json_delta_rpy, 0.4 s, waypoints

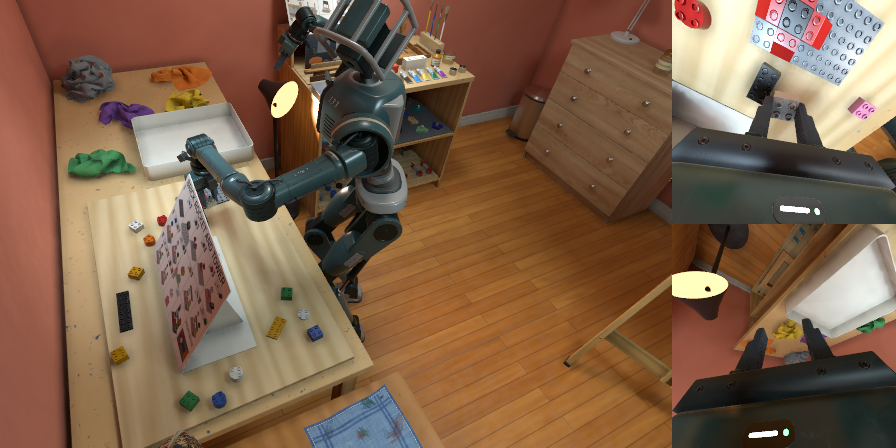R 309 -413 288, 47 -12 -88, 25 97 0, 50. L 504 153 87, 0 0 -100, -73 -68 0, 31. Base. Camera 200 1192 1037, -8 -70 -71, -100 3 7

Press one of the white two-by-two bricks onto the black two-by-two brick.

{"right": {"position": {"x": 0.3, "y": 0.1, "z": -0.1}, "rotation": {"roll": 0.0, "pitch": 0.1, "yaw": 0.0}}, "left": {"position": {"x": 65.6, "y": -58.5, "z": -4.3}, "rotation": {"roll": 0.0, "pitch": -0.2, "yaw": -10.2}, "grip": 0.01}, "base": {"forward": -0.1, "left": 0.1, "turn_left": 0.0}}
